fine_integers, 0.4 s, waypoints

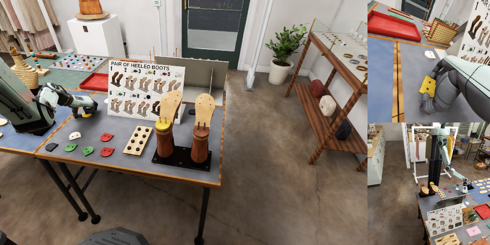R 600 333 5, 10 15 -98, 85 -53 0, 32, tips 21 21 132, 21 91 135, 8 53 83, -13 50 73. Base. Camera -103 -450 714, 73 21 -65, 29 -96 1
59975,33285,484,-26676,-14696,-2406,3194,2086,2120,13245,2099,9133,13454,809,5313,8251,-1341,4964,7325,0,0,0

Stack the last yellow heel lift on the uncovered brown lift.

59973,33165,1951,-26682,-14712,-2424,1694,2180,2632,13167,2171,8718,13344,809,5313,8151,-1340,4964,7225,-21,1,0
